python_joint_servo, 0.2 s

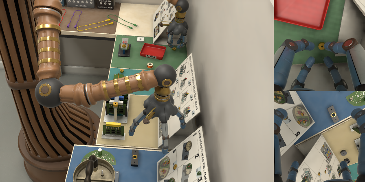R joints 103 53 -81 105 55 -105 -96, 445 -680 1013, 0 0 -100, 0 100 0, 195, tips 0 -110 179, 109 0 179, 0 109 179, -109 0 179. L joints 19 73 -110 59 80 -67 -12, 798 133 862, 2 9 -100, -53 85 6, 42, tips 0 31 179, 30 0 179, 0 -31 179, -30 0 179. Torso joints 494. Base. Camera 143 -1465 1973, 19 72 -67, 98 -21 5
right.servo_j([1.790, 0.931, -1.418, 1.829, 0.965, -1.840, -1.668])
right.gripper.move(0.195)
right.move_thumb(0.000, -0.110, 0.179)
right.move_index(0.109, 0.000, 0.179)
right.move_middle(0.000, 0.109, 0.179)
right.move_ring(-0.109, 0.000, 0.179)
left.servo_j([0.324, 1.276, -1.922, 1.023, 1.405, -1.169, -0.208])
left.gripper.move(0.042)
left.move_thumb(0.000, 0.031, 0.179)
left.move_index(0.030, 0.000, 0.179)
left.move_middle(0.000, -0.031, 0.179)
left.move_ring(-0.030, 0.000, 0.179)
torso.move(0.494)
base.move(0.000, 0.000, 0.000)

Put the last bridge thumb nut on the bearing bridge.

right.servo_j([1.789, 0.932, -1.418, 1.829, 0.966, -1.840, -1.667])
left.servo_j([0.323, 1.270, -1.923, 1.016, 1.400, -1.162, -0.213])
left.move_thumb(0.000, 0.031, 0.178)
left.move_middle(0.000, -0.031, 0.178)
left.move_ring(-0.031, 0.000, 0.179)
